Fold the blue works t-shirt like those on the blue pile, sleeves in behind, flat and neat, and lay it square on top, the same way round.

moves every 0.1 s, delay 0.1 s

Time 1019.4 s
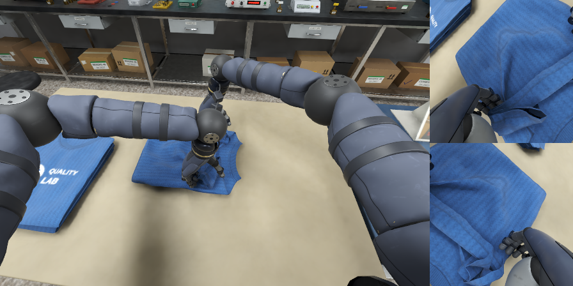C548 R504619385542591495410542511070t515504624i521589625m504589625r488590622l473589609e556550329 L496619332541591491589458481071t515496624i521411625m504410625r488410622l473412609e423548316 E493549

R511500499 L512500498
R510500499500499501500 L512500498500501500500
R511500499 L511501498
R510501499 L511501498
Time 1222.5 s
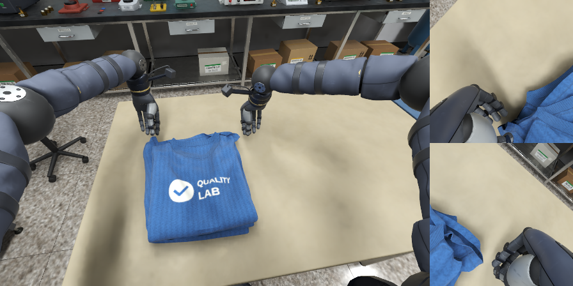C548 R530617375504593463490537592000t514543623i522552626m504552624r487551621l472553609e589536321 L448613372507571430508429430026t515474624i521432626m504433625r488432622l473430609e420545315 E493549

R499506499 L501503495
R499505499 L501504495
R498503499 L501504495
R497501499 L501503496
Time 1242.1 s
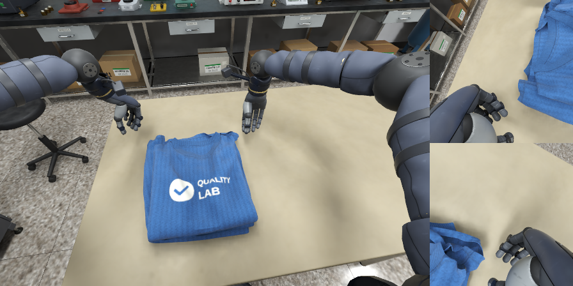C548 R529613374488578438513563577034t515522625i521571625m504571625r487572622l473574609e581538324 L431603366483595472448467421026t515474624i521433626m504432625r488432621l472430609e386538295 E493549

R501503500496504500500 L487502489503511494500
R500502500496504500500 L488502489503511494500e485504482
R500503500497503501500 L488502488504511495500e486506483
R501503500497503501500 L488502488504511495500e486509482
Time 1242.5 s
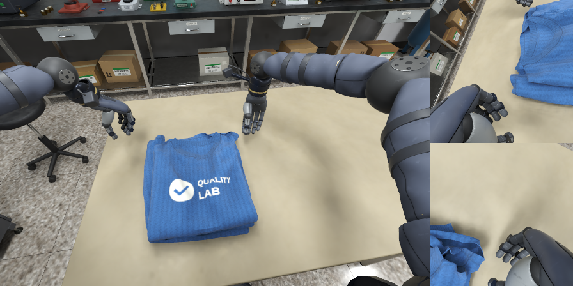C548 R528614374483574435517568572034t515522625i521571625m504571625r487572622l473574609e579540325 L425604362487597480433477429026t515474624i521433626m504432625r488432621l472430609e378541287 E493549

R501502499497503500500 L487503487503510494500e487510482
R500502500497502500500 L488504487503510494500e489509484
R499502500 L488505487503511494500e490509484
R498501499 L488505487503511495500e491508485
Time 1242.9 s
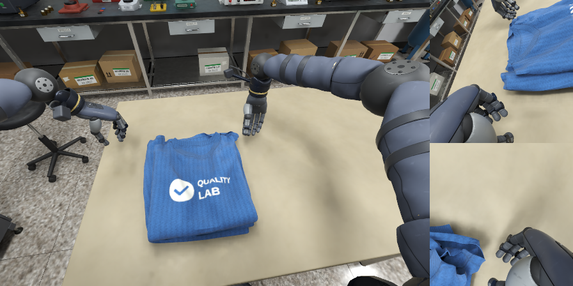C548 R529615374481571432519571568034t515522625i521571625m504571625r487572622l473574609e578542325 L420605356493599487421487440026t515474624i521433626m504432625r488432621l472430609e372545279 E493549

R497502498 L489505487503510495500e492507485
R496502498 L490505487503510495500
R495502498 L489506487503510495500
R494502499500501500500 L489507486503510495500
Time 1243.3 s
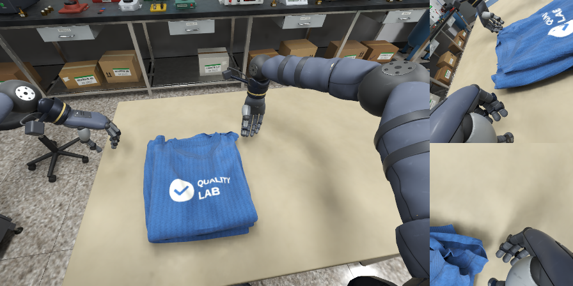C548 R527616373481571432519571568034t515522625i521571625m504571625r487572622l473574609e577542326 L415608351499600493412496453026t515474624i521433626m504432625r488432621l472430609e368548273 E493549

R494502499 L490506487503510495500
R494501498 L490506487503509495500
R494501498 L491507487503509495500
R494500499 L491507487503509496500
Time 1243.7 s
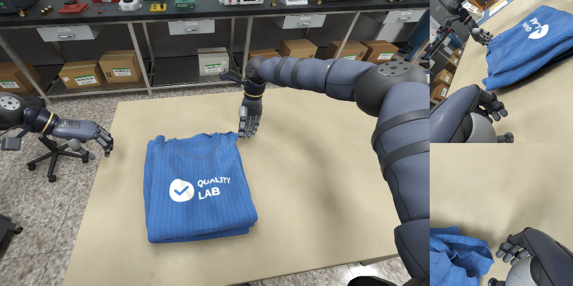C548 R524617373480571432520571568034t515522625i521571625m504571625r487572622l473574609e576543326 L411611345506600497406505467026t515474624i521433626m504432625r488432621l472430609e366552267 E493549

R494500499 L492506488502508496500
R495500499 L492506488502508496500
R495500499 L493507489502508496500
R495500499 L493506489502507496500
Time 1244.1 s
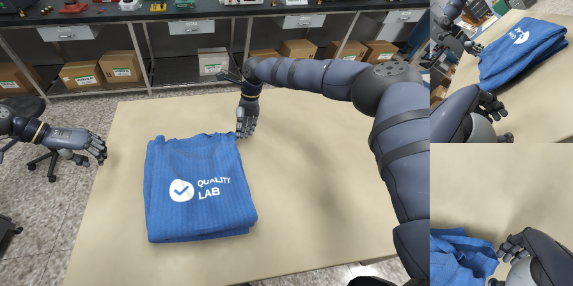C548 R522617372480571432520571568034t515522625i521571625m504571625r487572622l473574609e575543326 L407614340512599500403512480026t515474624i521433626m504432625r488432621l472430609e364554263 E493549

R495500499 L493505490502506497500
R496500499 L494506490502506497500
L497504493501504498500
hold
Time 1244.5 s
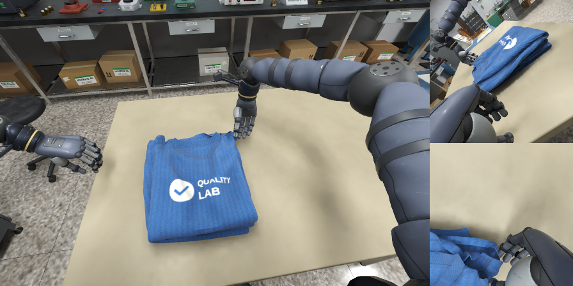C548 R520617372480571432520571568034t515522625i521571625m504571625r487572622l473574609e573543327 L405616336517598502402517489026t515474624i521433626m504432625r488432621l472430609e364555261 E493549

R500500500 L500500500
hold
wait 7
Rt500508499i500497500m500498500r500494500l500494500
Rt502524493i499489497m500494498
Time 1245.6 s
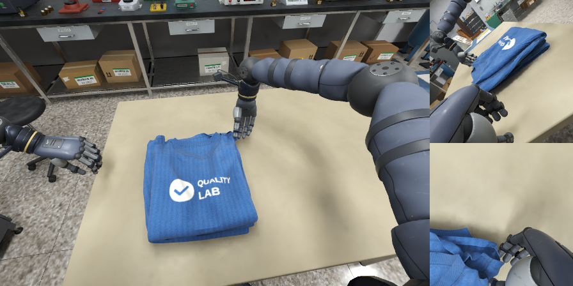C548 R520617372480571432520571568034t515522625i521571625m504571625r487572622l473574609e573543327 L405616336517598502402517489026t515474624i521433626m504432625r488432621l472430609e364556261 E493549

Rt504538485i499480494m500489496l500494500
Rt504534484i499481494m500489496r500496500l500496500
Rt503523488i500486495m500490497r500496500l500496500
Rt503519490i500485495r500496500l500496500
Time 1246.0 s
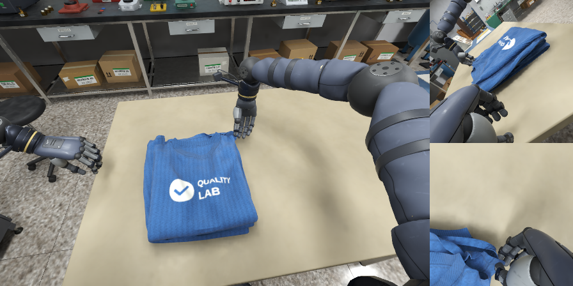C548 R520617372480571432520571568000t517547617i521560623m504562622r487566622l473567610e573543327 L405616336517598502402517489026t515474624i521433626m504432625r488432621l472430609e364556261 E493549

Rt503518490i499483494m500494499r500496500l500496500
R499500500t503518490i498481493m500495500r500496500l500496500
Rt504517491i498480493m501495500r500496500l500496500
Ri500479492m501495499r500496500l500496500
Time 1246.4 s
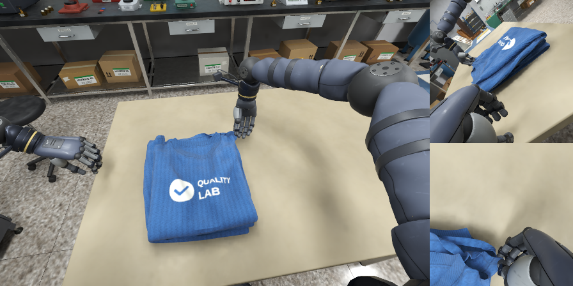C548 R520617372480571432520571568000t515552616i520561624m504556621r487560622l472562610e573543327 L405616336517598502402517489026t515474624i521433626m504432625r488432621l472430609e364556261 E493549

Rt505518490i500478492m501495499r500496500l500496500
Rt505518490i499477491m500494498r500496500
R499499499l500497500
Rt505518488i498478490m500492497r500497500l500497500
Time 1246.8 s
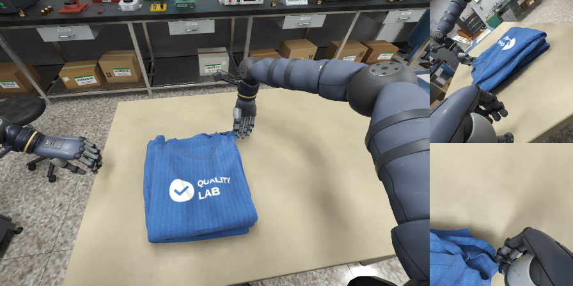C548 R519617372480571432520571568000t514555616i522558625m504554623r487556622l472558610e573543327 L405616336517598502402517489026t515474624i521433626m504432625r488432621l472430609e364556261 E493549

Rt505519488m501492497
Rr500498500
Ri499479491l500499500
Rm502491496
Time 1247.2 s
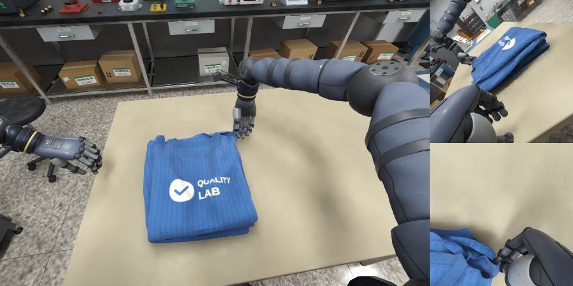C548 R519617372480571432520571568000t513557616i520557624m503554624r487553622l472555610e573543327 L405616336517598502402517489026t515474624i521433626m504432625r488432621l472430609e364556261 E493549

R499500500i499478490r500499500l500499500
R499499501t505519488m501491496l500498500
R499498501r500499500
R498497502
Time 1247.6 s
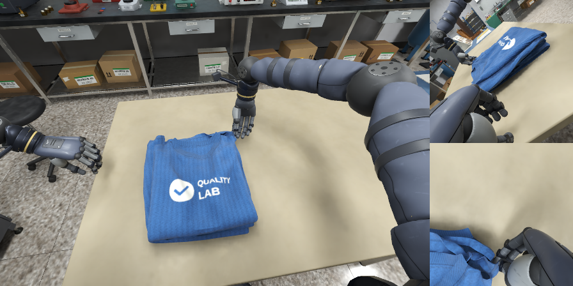C548 R519617372480571432520571568000t514557616i522556625m504554624r487552622l472554610e573543327 L405616336517598502402517489026t515474624i521433626m504432625r488432621l472430609e364556261 E493549

R497496502i498477489m501490495r500499500
R496496503t506519488e493496501
R496497503
R496497503
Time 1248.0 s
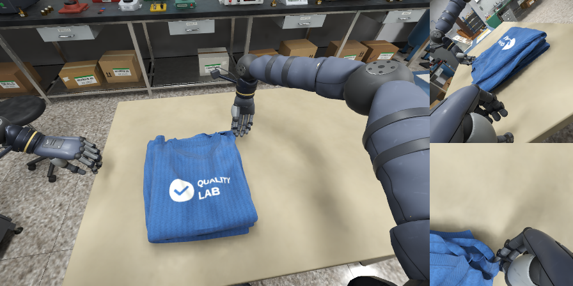C548 R518615373480571432520571568000t514557616i522557625m504554624r487551622l472552610e571542327 L405616336517598502402517489026t515474624i521433626m504432625r488432621l472430609e363556261 E493549

R496498503
R496499503
R496499503
R495499503
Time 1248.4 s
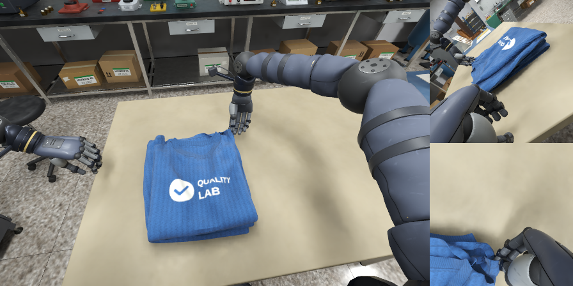C548 R516614375480571432520571568000t514558617i522557625m504554624r487551622l472552610e568542328 L405616336517598502402517489026t515474624i521433626m504432625r488432621l472430609e364556260 E493549

R495499503
R496500502
R497500502
hold
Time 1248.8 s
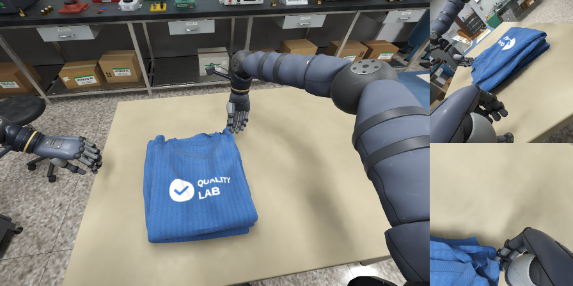C548 R514614376480571432520571568000t514558617i522557625m504554624r487551622l472552610e565543328 L405616336517598502402517489026t515474624i521433626m504432625r488432621l472430609e364556260 E493549

hold
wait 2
R498499501
R497499501
R496500501
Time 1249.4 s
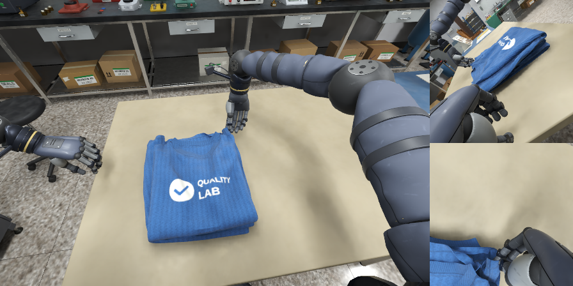C548 R513614376480571432520571568000t514558617i522557625m504554624r487551622l472552610e564543328 L405616336517598502402517489026t515474624i521433626m504432625r488432621l472430609e363556260 E493549

R495500502
R494499502
R494499501
R494500501
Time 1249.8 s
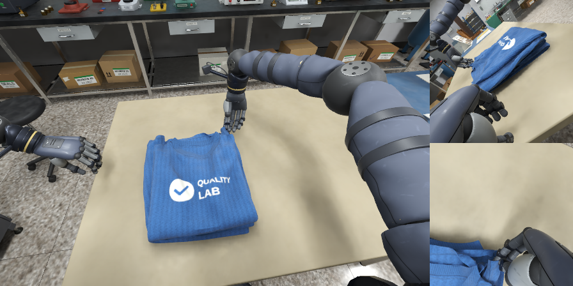C548 R511614377480571432520571568000t514558617i522557625m504554624r487551622l472552610e562544329 L405616336517598502402517489026t515474624i521433626m504432625r488432621l472430609e364556260 E493549

R494500501
R493501502
R493501502
R493501501
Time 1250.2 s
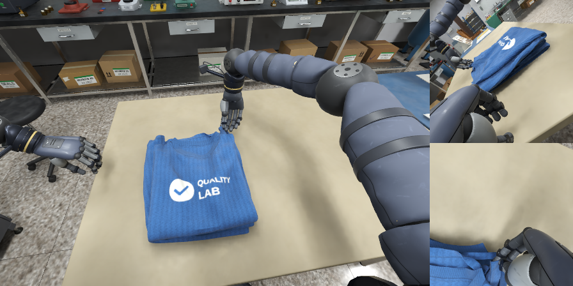C548 R508614378480571432520571568000t514558617i522557625m504554624r487551622l472552610e559545329 L405616336517598502402517489026t515474624i521433626m504432625r488432621l472430609e364556261 E493549

R494501501
R495502500
R495502500
R496502501
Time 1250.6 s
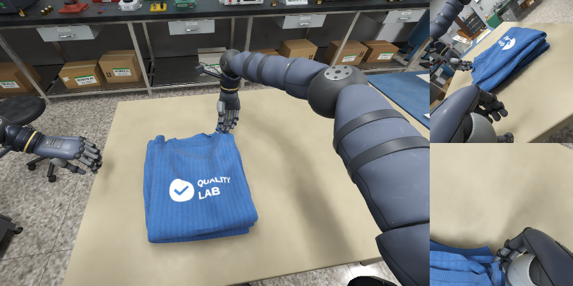C548 R506615378480571432520571568000t514558617i522557625m504554624r487551622l472552610e556546329 L405616336517598502402517489026t515474624i521433626m504432625r488432621l472430609e364556260 E493549

R497501501
R498501500
hold
hold
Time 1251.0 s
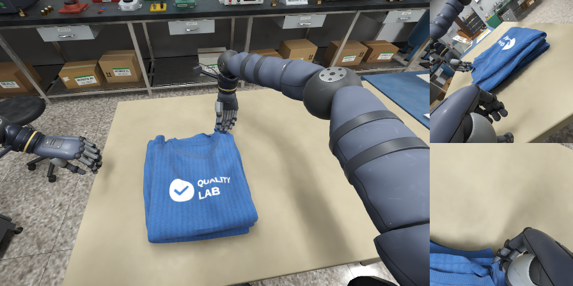C548 R504615379480571432520571568000t514558617i522557625m504554624r487551622l472552610e554546329 L405616336517598502402517489026t515474624i521433626m504432625r488432621l472430609e364556260 E493549

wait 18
R500499500
Rt505512492i498481491m500493496r500502500l500502500
R499499499t502493502i499494497m500502499r500509500l500505500
R499498499t500474507i498507500m500510501r500514500l500513500
R500498499t499467509i497517503m500513502r501511500l500511500
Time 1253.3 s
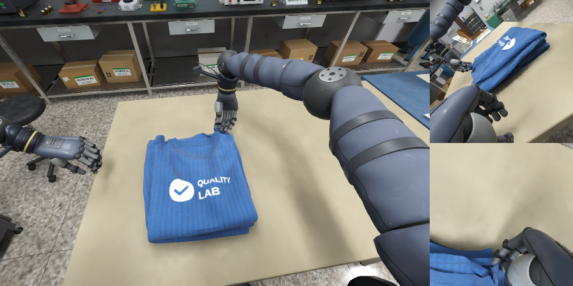C548 R504615378480571432520571568000t516559615i524550623m504553623r487553622l472554610e554546329 L405616336517598502402517489026t515474624i521433626m504432625r488432621l472430609e364556260 E493549

R500499499t501461510i498519503r500509500l500507500
R499499499t502456511i498521503l501506500
R499498500t504459507i497516501
R498497505t501494501i500501500
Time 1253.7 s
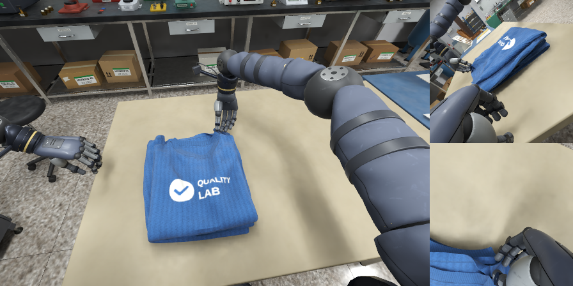C548 R504614378480571432520571568024t515527624i521568625m504565625r487566622l472565610e554546329 L405616336517598502402517489026t515474624i521433626m504432625r488432621l472430609e364556260 E493549

R498497510t499507499m500502500r500502500l500503500
R497497512t499512499i501495500
R497495512t499506499i500499500m500503500r500503500l500503500
R499493507501499500500
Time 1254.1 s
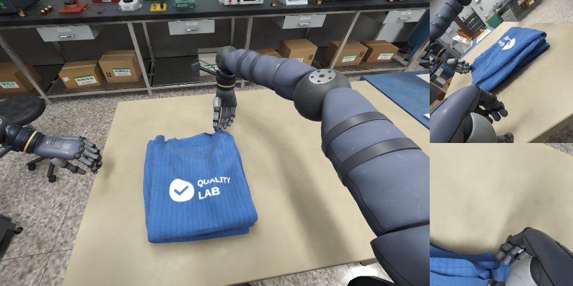C548 R503613382480571432520571568031t515522624i521569625m504567625r487568622l473570610e548548329 L405616336517598502402517489026t515474624i521433626m504432625r488432621l472430609e364556260 E493549

R501491503503498499500t500499500i500502500m500503500r500503500l500503500
R505489502504497499500
R507487501504497499500t500497500i500503500m500503500r500503500l500503500
R510485500505497499500e521480500
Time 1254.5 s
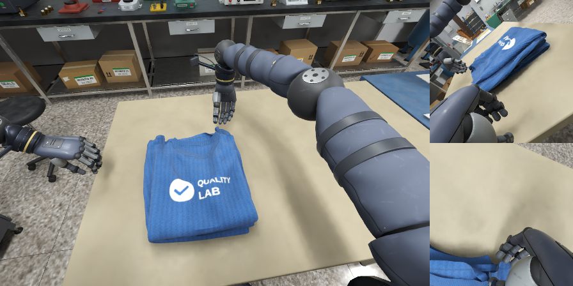C548 R503609384483573434519568571032t515523624i521570625m504570625r487571622l473573610e547546329 L405616336517598502402518489026t515474624i521433626m504432625r488432621l472430609e364556261 E493549

R513482501505497499500t500497500i500503500m500503500r500503500l500503499e521478499
R516482501505496499500
R518483501505496499500t500497500i500503500m500503500r500503500l500503500
R518485501505496499500
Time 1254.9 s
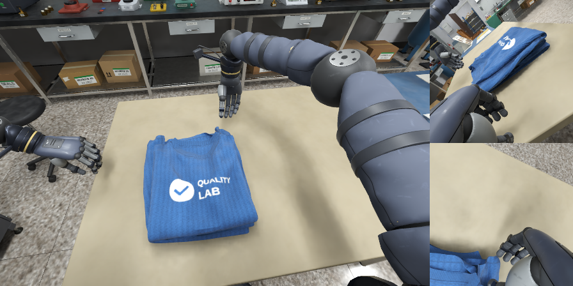C548 R509603385487578439516562577038t515520624i521573625m504573625r487574622l473576609e556538329 L405616336517598502402518489026t515474624i521433626m504432625r488432621l472430609e364556261 E493549

R517488501505496499500t500497500i500503500m500503500r500503500l500503500
R516490500505497500500
R516491499505498500500t500497500i500503500m500503500r500503500l500503500
R517491497504498500500
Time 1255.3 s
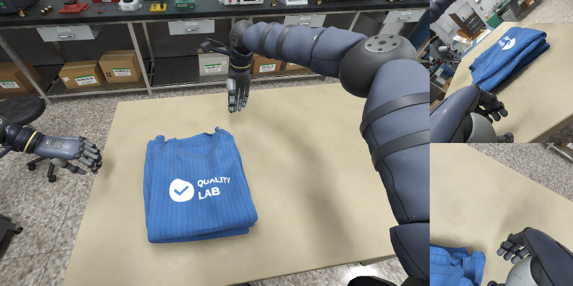C548 R516597385492583445512556582044t515518624i521576625m504576625r487577622l473579609e566532327 L405616336517598502402518489026t515474624i521433626m504432625r488432621l472430609e364556260 E493549

R518492496504497499500t500496500i500503500m500503500r500503500l500503500
R518492495505497500500
R518493494504498500500t500496500i500503500m500503500r500503500l500503500e522488491
R518493492504498500500t500498500
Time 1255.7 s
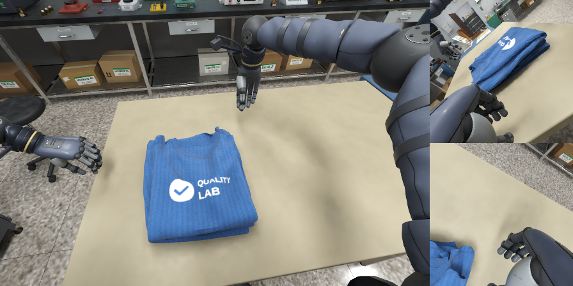C548 R524594383494587451509550586050t515514624i521579625m504580625r487580622l472582609e576528324 L405616336517598502402518489026t515474624i521433626m504432625r488432621l472430609e364556260 E493549

R518494491504498499500t500497500i500503500m500503500r500503500l500503500
R518495491504498499500
R518495491504498500500t500497500i500503500m500503500r500503500l500503500
R517495491504498500500
